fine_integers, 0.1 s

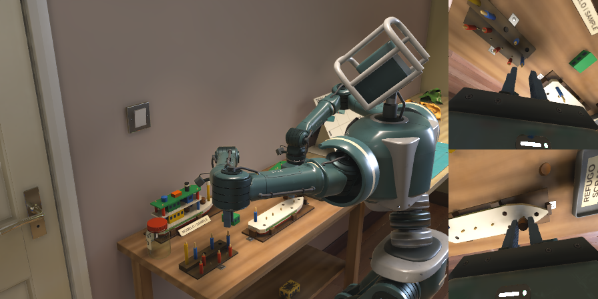R 356 -30 76, 1 0 -100, -1 -100 0, 20. L 365 307 107, 0 0 -100, 49 -87 0, 26. Base. Camera -479 1213 817, 64 -68 -36, -73 -68 -2
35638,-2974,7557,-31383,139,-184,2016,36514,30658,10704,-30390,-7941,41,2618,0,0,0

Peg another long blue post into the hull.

35640,-2983,7585,-31382,140,-179,28,36516,30932,9888,-30363,-8084,36,2618,-7,3,0
